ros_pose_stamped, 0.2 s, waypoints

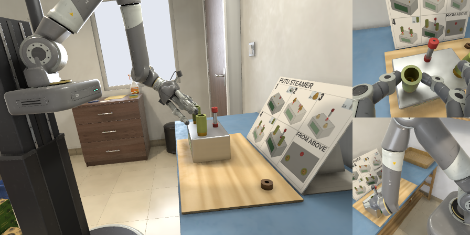R 544 191 968, 78 -11 -62, -13 -99 0, 32, tips 0 -29 175, 30 96 176, 0 26 178, -30 100 174. Base. Camera 612 -682 1179, -16 95 -26, 98 14 -11
pose: {position: {x: 0.5445, y: 0.1906, z: 0.9675}, orientation: {x: 0.898, y: -0.060, z: 0.435, w: 0.030}}
gripper: {position: 0.0318}
thumb: {thumb_x: 0.0000, thumb_y: -0.0291, thumb_z: 0.1755}
index: {index_x: 0.0303, index_y: 0.0957, index_z: 0.1756}
middle: {middle_x: 0.0000, middle_y: 0.0260, middle_z: 0.1776}
ring: {ring_x: -0.0303, ring_y: 0.1005, ring_z: 0.1744}
base: {forward: 0.0000, left: 0.0000, turn_left: 0.000}

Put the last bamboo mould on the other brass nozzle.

pose: {position: {x: 0.5446, y: 0.1905, z: 0.9680}, orientation: {x: 0.897, y: -0.066, z: 0.436, w: 0.030}}
gripper: {position: 0.0342}
thumb: {thumb_x: 0.0000, thumb_y: -0.0309, thumb_z: 0.1755}
index: {index_x: 0.0303, index_y: 0.0953, index_z: 0.1758}
middle: {middle_x: 0.0000, middle_y: 0.0278, middle_z: 0.1776}
ring: {ring_x: -0.0303, ring_y: 0.1004, ring_z: 0.1744}
base: {forward: 0.0001, left: 0.0000, turn_left: 0.000}
